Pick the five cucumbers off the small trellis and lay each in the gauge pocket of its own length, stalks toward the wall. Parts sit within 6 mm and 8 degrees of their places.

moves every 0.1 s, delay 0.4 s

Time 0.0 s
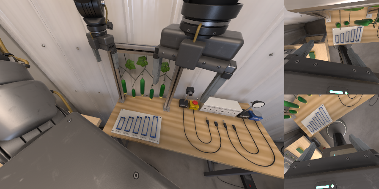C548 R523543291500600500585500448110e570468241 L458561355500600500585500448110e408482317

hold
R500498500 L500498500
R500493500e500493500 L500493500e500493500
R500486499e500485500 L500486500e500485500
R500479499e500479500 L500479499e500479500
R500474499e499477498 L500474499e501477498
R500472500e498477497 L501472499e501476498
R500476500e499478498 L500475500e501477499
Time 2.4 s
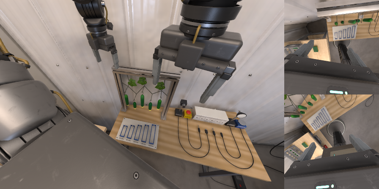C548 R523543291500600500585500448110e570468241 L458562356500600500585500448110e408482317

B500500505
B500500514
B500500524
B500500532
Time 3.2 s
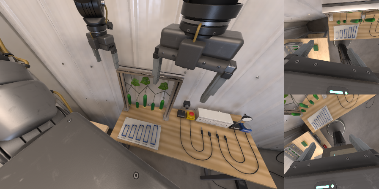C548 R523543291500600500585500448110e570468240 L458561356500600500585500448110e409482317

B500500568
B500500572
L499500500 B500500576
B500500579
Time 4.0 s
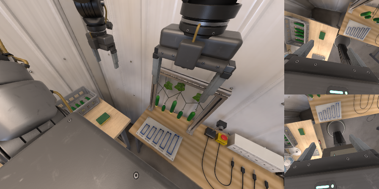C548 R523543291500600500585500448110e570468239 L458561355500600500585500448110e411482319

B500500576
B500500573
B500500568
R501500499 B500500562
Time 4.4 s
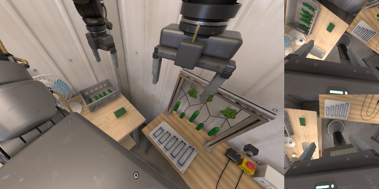C548 R523543291500600500585500448110e570468241 L458562355500600500585500448110e408482316

B500500557
B500500550
L502499500 B500500542
B500500533
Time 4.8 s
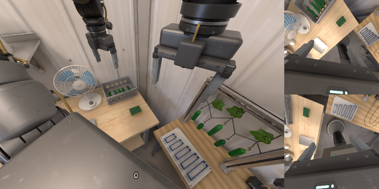C548 R523543291500600500585500448110e570468239 L458562355500600500585500448110e410482318

B500500524
R502500499 B500500514
R503500499 L503500500
B497500495
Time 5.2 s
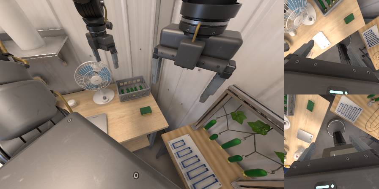C548 R523543291500600500585500448110e570468240 L458561355500600500585500448110e409482317

B491500483
L500499498 B485500469
L500498496 B479501457
L500498496 B474501447
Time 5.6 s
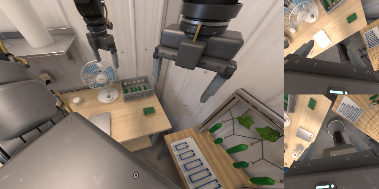C548 R523543291500600500585500448110e570468241 L459561356500600500585500448110e408482316

B470502440
B467502433
L501500500 B464502428
R500500500 B462503426
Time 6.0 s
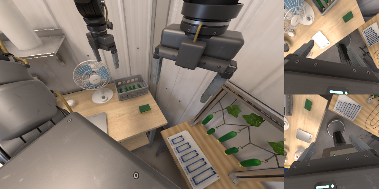C548 R523543291500600500585500448110e570468243 L459562355500600500585500448110e407482315

B462503424
B462503425
B464502430
B466502435
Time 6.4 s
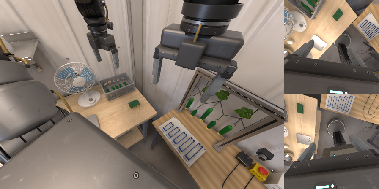C548 R523543291500600500585500448110e570468245 L459561356500600500585500448110e407482316

B470502440
B475502449
L499501502 B480501461
R500500502 B486501474
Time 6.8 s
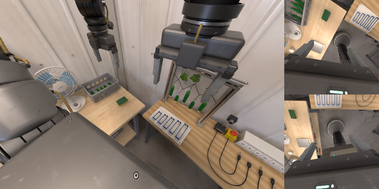C547 R524543291500600500585500448110e570468245 L459561356500600500585500448110e407482317

R499500502 L499501501 B492501484
L498501501
hold
hold
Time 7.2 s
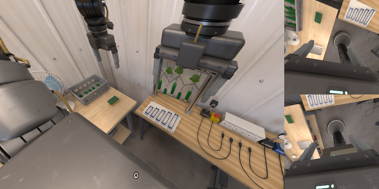C547 R524543291500600500585500448110e570468243 L459561356500600500585500448110e408482317

hold
L501499499
hold
hold
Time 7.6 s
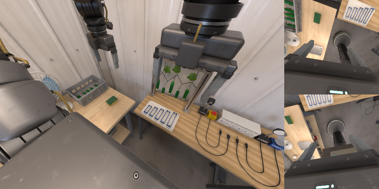C548 R523543291500600500585500448110e570468241 L458562355500600500585500448110e408482316

hold
hold
B500500500
Le504494494
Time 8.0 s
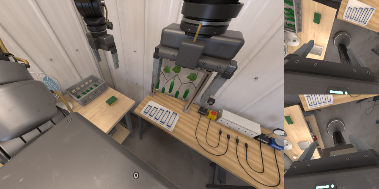C548 R523543291500600500585500448110e570468241 L458561356500600500585500448110e408482317

Le507489490
L500502499501500499460e504492491
L500512502502500495460e486510503
L500524507503500490460e467530514
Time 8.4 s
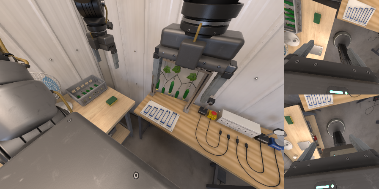C548 R523543291500600500585500448110e570468241 L458562355500600500585500448110e408482316

L499535512505501485460e454545517
L498541514507502482465
L500542514508503482500
L503539512508503482500
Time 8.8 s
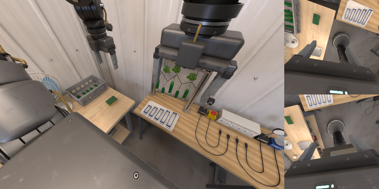C547 R523543291500600500585500448110e569468242 L458564357504600502585497448088e407481315

L507538511509503482500
L511538512510504483500
L513538514511504484500
L515538517512503485500
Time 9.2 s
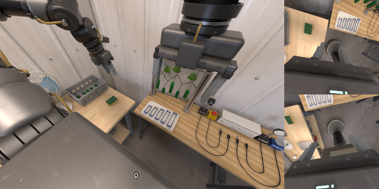C548 R523543291500600500585500448110e571468240 L459581361528595510581482444046e390501320

L520539518514503486500
Re500500500 L525539518516502487500e496584500
L531537519517500489500e506589500
L538535520517499491500e517590501
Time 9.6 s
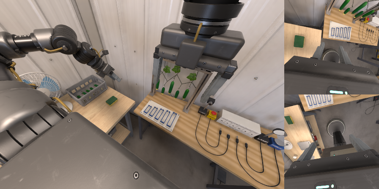C548 R523543291500600500585500448110e570468241 L463596367551584521572472437046e375530323

L542533521517498492500e526584500
L543531521516496494500
L543530521516495495500
L545527520516494495500
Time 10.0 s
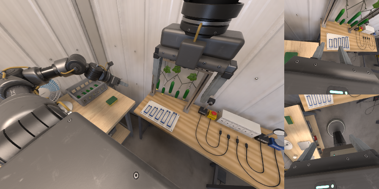C548 R523543291500600500585500448110e570468241 L474612375565567536566475429046e373564323

L545525519516493495500
L546522519515492495500
L546522519515491495500
L546521518515490495500
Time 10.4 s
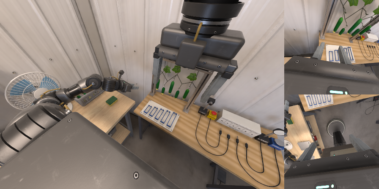C548 R523543291500600500585500448110e570468241 L492625383568552552567485428046e385597322

L543520516514490496500
L539516514512490496500
L530512511510492496500
L521509507508494497500
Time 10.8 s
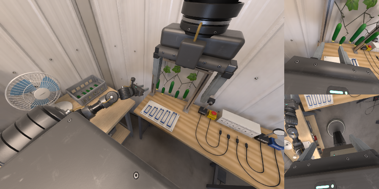C548 R523543291500600500585500448110e570468241 L511634391565534568574494433046e408625313

L509504504
hold
L498500501
L498501501500499500500
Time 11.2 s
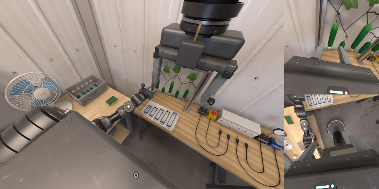C548 R523543291500600500585500448110e569468241 L526640396558520579581499441046e432638304

hold
L500500500
hold
L503496505503500498500
